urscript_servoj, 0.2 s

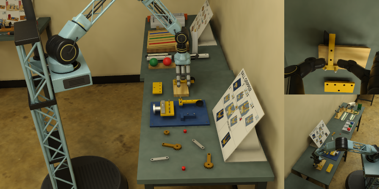R joints -21 53 -28 98 36 39 84, 754 12 65, 0 0 -100, -35 -93 0, 29, tips 0 -27 158, 30 122 159, 0 24 160, -30 122 160. Torso joints 616. Camera -23 -1739 1113, 24 82 -52, 95 -32 -7
servoj([-0.3651, 0.9202, -0.4864, 1.7045, 0.6287, 0.6781, 1.4735])
rq_move(207)
set_thumb([0.000, -0.027, 0.158])
set_index([0.030, 0.122, 0.159])
set_middle([0.000, 0.024, 0.160])
set_ring([-0.030, 0.122, 0.160])
set_torso([0.616])

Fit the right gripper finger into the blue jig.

servoj([-0.3578, 0.9194, -0.4805, 1.7036, 0.6324, 0.6802, 1.4675])
rq_move(206)
set_thumb([0.000, -0.028, 0.158])
set_index([0.030, 0.126, 0.156])
set_middle([0.000, 0.025, 0.160])
set_ring([-0.030, 0.126, 0.156])
